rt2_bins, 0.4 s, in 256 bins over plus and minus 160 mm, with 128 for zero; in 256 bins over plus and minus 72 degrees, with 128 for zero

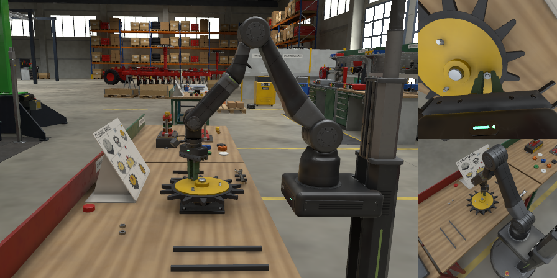R 524 -52 96, 0 0 -100, 70 -71 0, 16. Base. Camera 491 1293 510, -2 -98 -19, -100 2 1

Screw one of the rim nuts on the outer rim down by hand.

0 128 128 128 128 128 108 190 128 128 128
